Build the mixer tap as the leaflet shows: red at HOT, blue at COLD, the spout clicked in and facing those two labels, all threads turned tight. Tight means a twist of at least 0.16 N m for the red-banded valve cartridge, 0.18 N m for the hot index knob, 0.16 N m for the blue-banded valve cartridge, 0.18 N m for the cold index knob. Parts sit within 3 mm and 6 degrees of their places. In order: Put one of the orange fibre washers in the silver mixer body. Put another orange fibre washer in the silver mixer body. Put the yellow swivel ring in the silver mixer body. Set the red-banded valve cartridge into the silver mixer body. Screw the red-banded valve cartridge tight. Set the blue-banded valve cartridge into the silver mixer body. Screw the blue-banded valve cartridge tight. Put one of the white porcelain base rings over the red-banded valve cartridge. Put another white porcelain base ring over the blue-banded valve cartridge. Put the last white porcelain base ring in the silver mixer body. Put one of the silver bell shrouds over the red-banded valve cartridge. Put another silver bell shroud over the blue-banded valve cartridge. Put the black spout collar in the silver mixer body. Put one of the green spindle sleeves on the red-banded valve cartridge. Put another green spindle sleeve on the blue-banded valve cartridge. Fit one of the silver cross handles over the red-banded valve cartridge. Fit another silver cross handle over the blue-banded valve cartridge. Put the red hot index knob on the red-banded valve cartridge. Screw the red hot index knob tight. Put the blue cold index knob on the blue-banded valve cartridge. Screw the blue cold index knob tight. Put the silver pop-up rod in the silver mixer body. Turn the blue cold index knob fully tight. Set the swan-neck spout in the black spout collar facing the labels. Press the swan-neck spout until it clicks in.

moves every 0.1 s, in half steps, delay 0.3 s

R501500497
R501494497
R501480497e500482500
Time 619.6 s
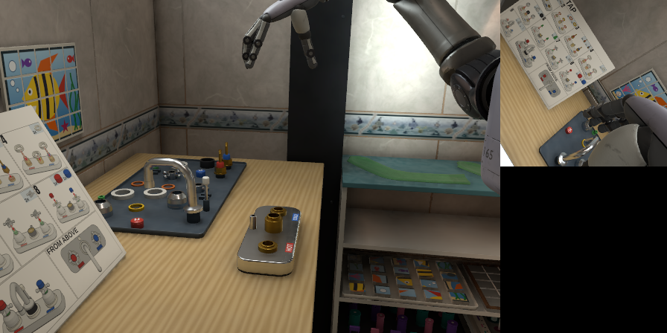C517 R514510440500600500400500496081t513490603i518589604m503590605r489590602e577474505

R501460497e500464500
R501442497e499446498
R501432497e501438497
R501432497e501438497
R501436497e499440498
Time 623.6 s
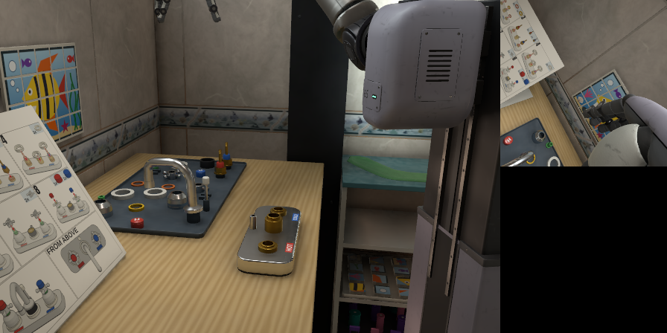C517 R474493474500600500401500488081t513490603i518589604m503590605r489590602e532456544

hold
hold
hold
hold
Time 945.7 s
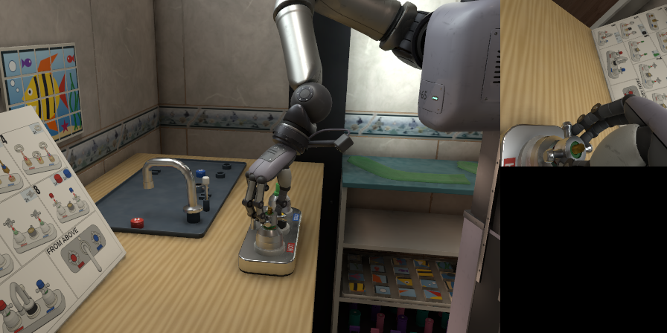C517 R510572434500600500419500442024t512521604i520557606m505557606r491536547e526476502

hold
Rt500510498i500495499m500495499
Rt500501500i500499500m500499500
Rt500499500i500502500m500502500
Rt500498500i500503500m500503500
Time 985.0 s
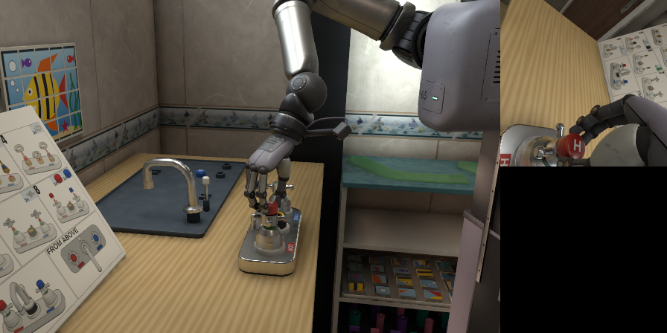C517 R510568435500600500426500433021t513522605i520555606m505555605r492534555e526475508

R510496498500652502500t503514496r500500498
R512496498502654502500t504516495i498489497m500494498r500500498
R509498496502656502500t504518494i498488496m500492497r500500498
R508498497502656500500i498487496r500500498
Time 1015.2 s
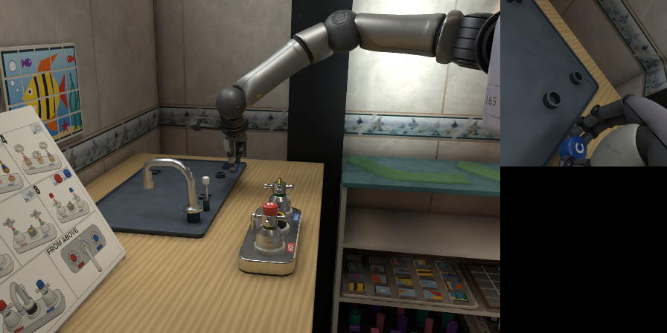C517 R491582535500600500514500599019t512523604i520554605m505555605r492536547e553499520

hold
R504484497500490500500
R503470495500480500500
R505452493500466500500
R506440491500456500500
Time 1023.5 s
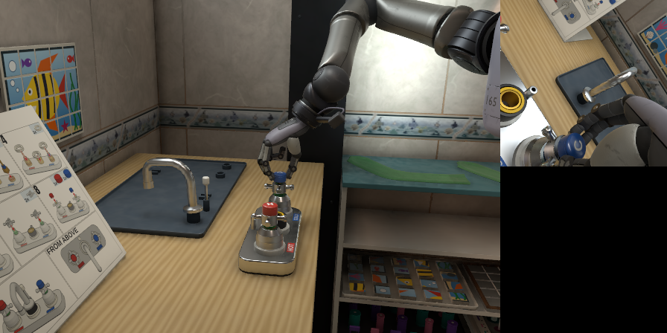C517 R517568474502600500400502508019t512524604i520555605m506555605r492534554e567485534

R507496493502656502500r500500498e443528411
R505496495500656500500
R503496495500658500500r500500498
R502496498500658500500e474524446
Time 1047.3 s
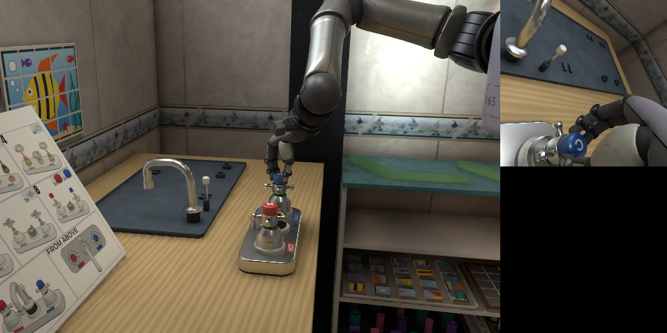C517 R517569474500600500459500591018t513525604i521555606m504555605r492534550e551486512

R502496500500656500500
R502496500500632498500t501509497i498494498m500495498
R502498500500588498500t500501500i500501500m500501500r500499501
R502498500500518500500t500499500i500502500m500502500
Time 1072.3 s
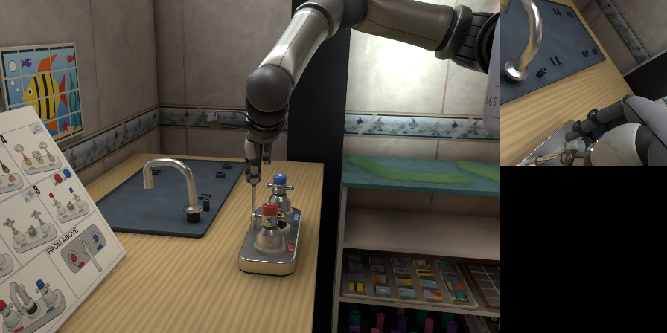C517 R504564456498600500496500600007t513529604i521547606m504549605r492536546e545487487

R502502498
R502504500
R502508500t500509497
R502510500
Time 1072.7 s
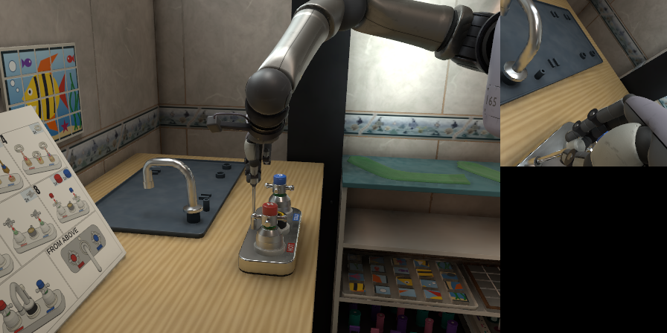C517 R504564456498600503496497600007t513529604i521547606m504549605r492536546e545487485

hold
hold
R502502498
hold
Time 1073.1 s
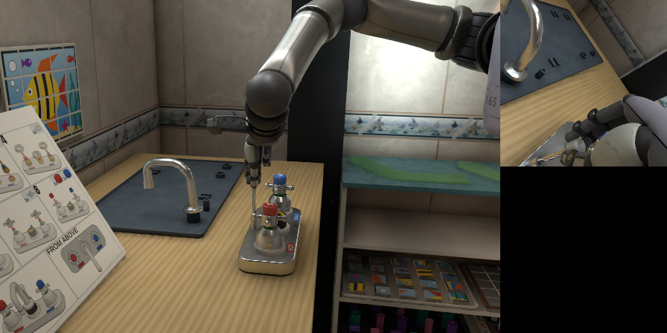C517 R504565456497600503496497600007t513529604i521547606m504549605r492536546e545488485

hold
hold
R504510499
R504520499
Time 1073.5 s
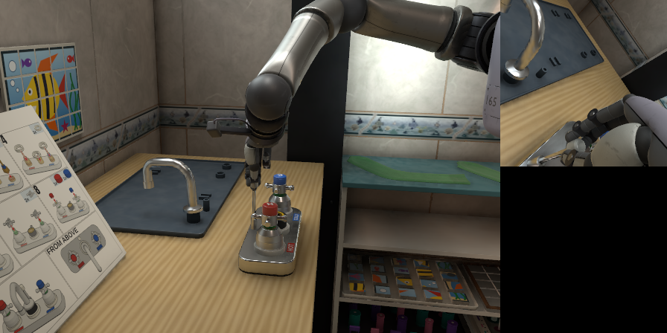C517 R504566456497600503496497600007t513529604i521547606m504549605r492536546e545489485

R504526499
R502522498
R502516498
R502510500
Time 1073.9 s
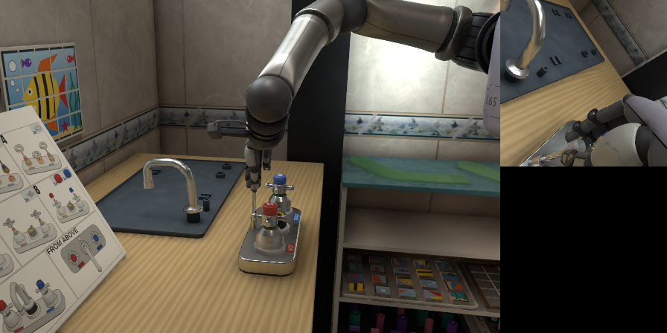C517 R504567456498600503496497600007t513529604i521547606m504549605r492536546e544489484

R502506500
hold
hold
hold
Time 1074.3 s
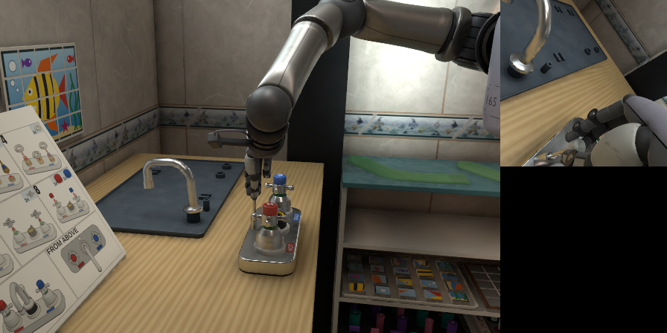C517 R504570456498600503496497600007t513529604i521547606m504549605r492536546e544491484

Rt500507499i499496499
Rt500502500i500499500m500499500
Rt500499500i500501500m500501500
Rt500498500i500502500m500502500
Rt500497500i500503500m500504500
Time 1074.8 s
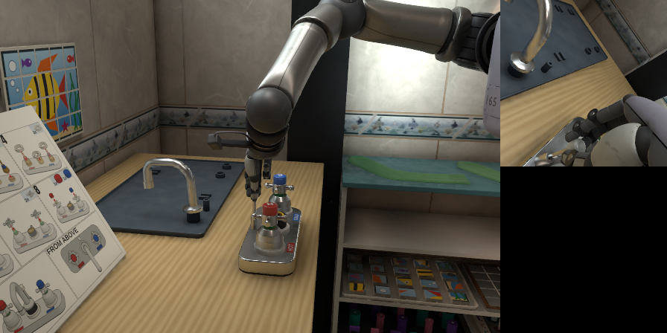C517 R504571456497600503496497600007t513529604i521547606m504549605r492536546e544491484

Rt500496500i500504500m500505500
Rt500496499i499508499m500505500r500499504
Rr500498506
Rt500498500m501501500r500498506
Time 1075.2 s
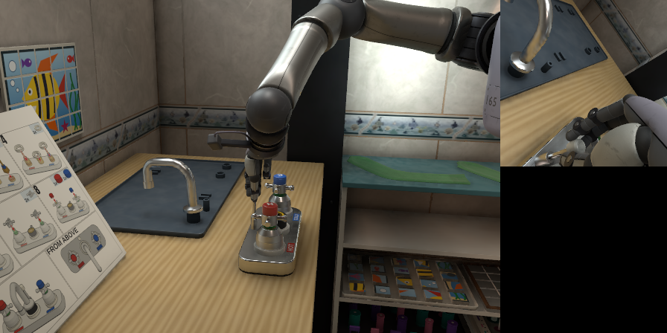C517 R504571456497600503496497600012t512526605i521549606m504552605r492536546e544491484

Rr500499505
hold
Rr500500502
hold
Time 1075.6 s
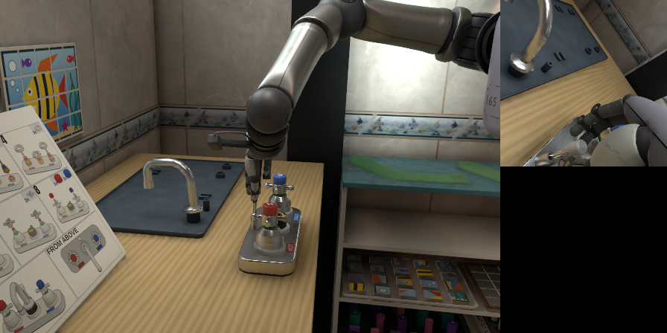C517 R504571456497600503496497600022t512522604i520556605m505556605r492534552e544491484

Rr500500501
R502494500t500499500i500501500m500501500
R502476500
R507454503
R526440518498506498500
R548440540498514498500
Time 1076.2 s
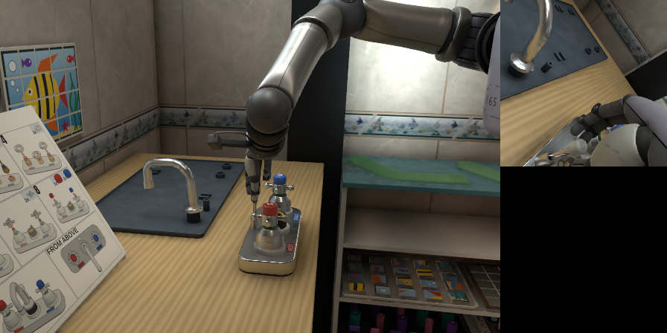C517 R504571456497600503496497600023t512521605i520557605m505556605r492534555e544491484

R570456560497522496500
R584476572497524496500
R584494570497524496500e522484587
R576504561497520496500
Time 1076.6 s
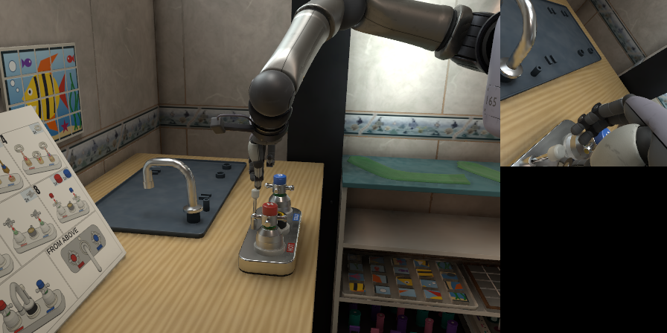C517 R506563458498600503499497600024t512521605i520558605m505557605r492534555e545486488

R557516545498516498500
R538522530498510498500
hold
R509512504
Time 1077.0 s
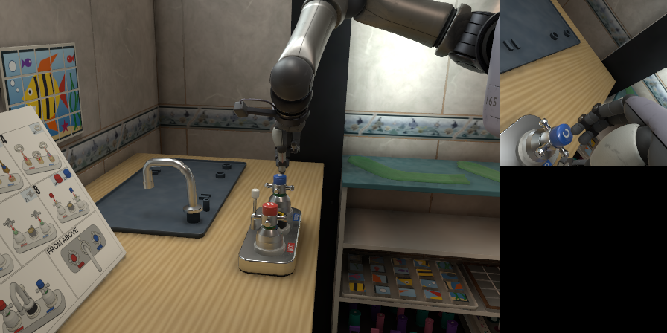C517 R519561469499600501511499599024t512521605i520558605m505557605r492534555e549482501

R504504499
hold
hold
R502514498
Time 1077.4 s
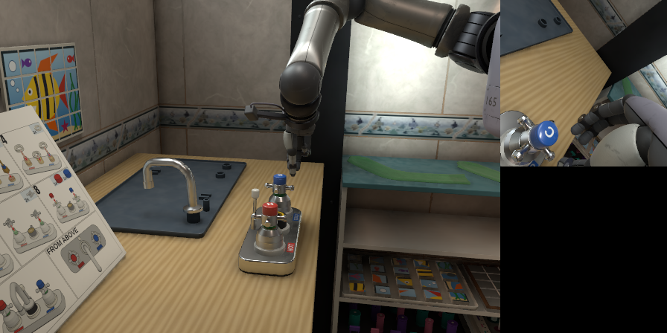C517 R523564473500600500516500599024t512521605i520558605m505557605r492534555e550483506

R500530498500502500500
R500540498
R500538498
R502530500
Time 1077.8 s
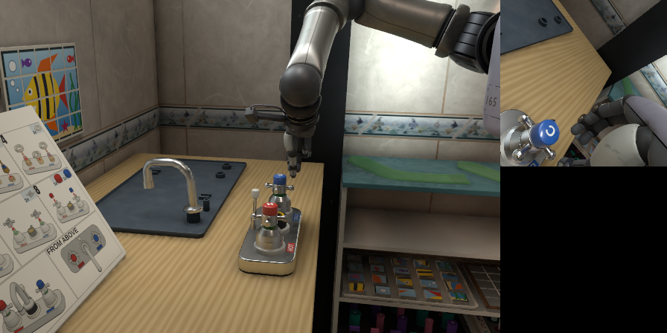C517 R523565473500600500516500599024t512521605i520558605m505557605r492534555e550483506

R502522500
R502516500
R502510498
R502506498
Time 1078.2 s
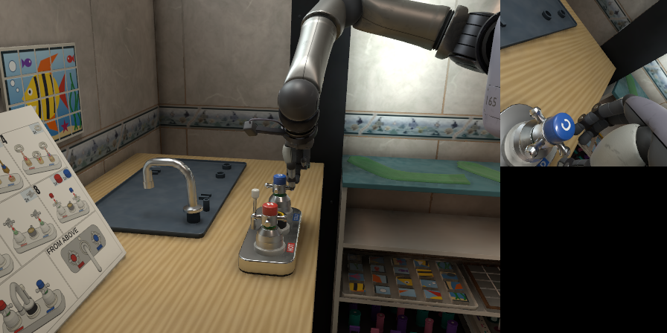C517 R523571473500600500517500599024t512521605i520558605m505557605r492534555e548486504

hold
hold
Rt501503500i500497500m500497500
Rt501505499i500499500m500499500
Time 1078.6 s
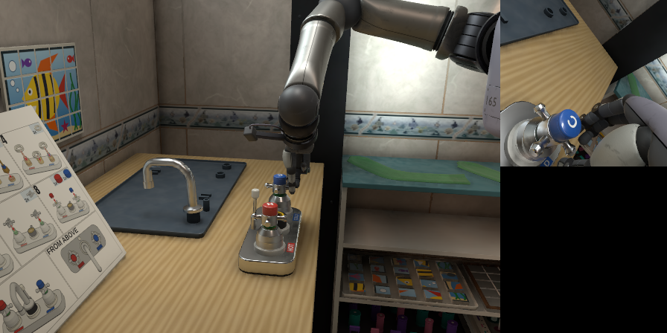C517 R523573473500600500517500599024t512521605i520558605m505557605r492534555e548488504

Rt500503500i500498500m500498500
Rt500503500
Rt500506499i500497500m500497499r500500498
Rt500499500i500500501m500499500r499500500
Rt500503499i500499500m500498500r500500499
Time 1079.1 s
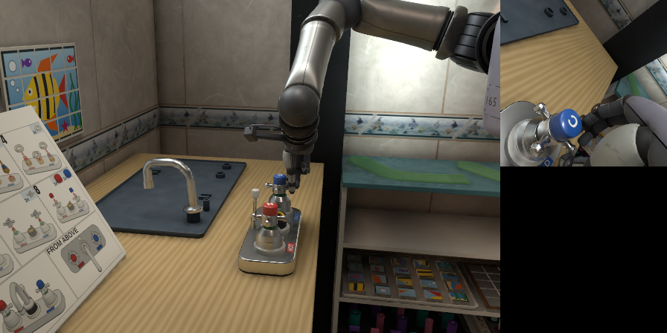C517 R523573473500600500517500599019t513524604i520556605m505555605r492534555e548488504

Rt501508498i500497499m500497499r500500498
Rt501511497i499495498m500495498
Rr500500498
Rt501509497i500497499r500500498
Rr500500498
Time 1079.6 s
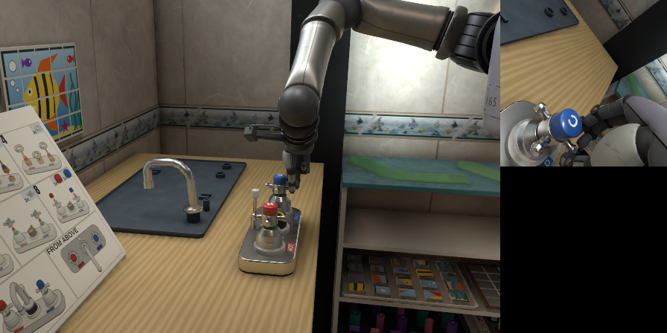C517 R523573473500600500517500599014t513526604i520554605m505552605r492534554e548488504

Ri500499500r500500498
Rt501508498r500500498
Rm500499500r500500498
Rt501509498i500499500r500501498
Ri500498500m500499500r500501498
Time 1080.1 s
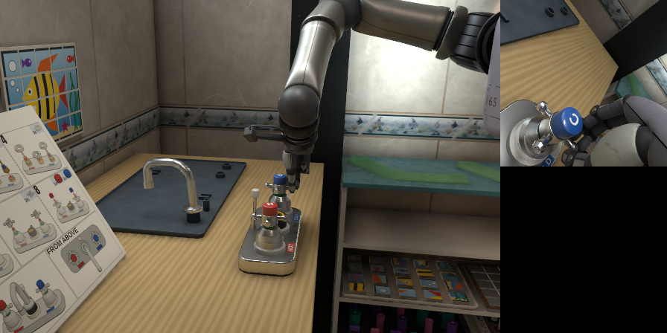C517 R523573472500600500517500599008t513529603i519550604m505549603r492534550e548488504

hold
Rt500506498i500499500m500500501r500501499
Rt500504499i500501500m500502501
Rt500503499m500502501r500500501
Rt500501500i500502501m500502501r500499502
R503498504m500502501r500499503
R503498504t500498500m500502501r500499505
R503498506r500499505
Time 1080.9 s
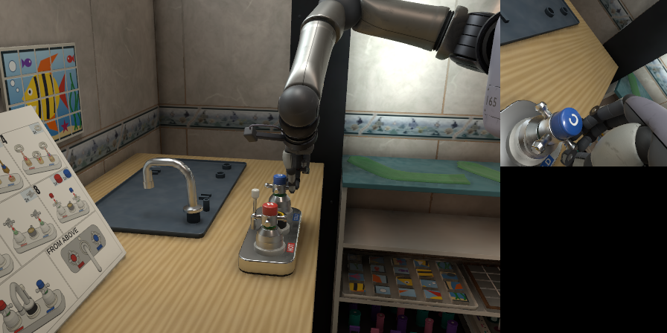C517 R523573472500600500517500599009t513529604i519550604m505549604r492536547e548488504

Rr500499505
R503500504r500500503
Rt500502500
Rt500503500
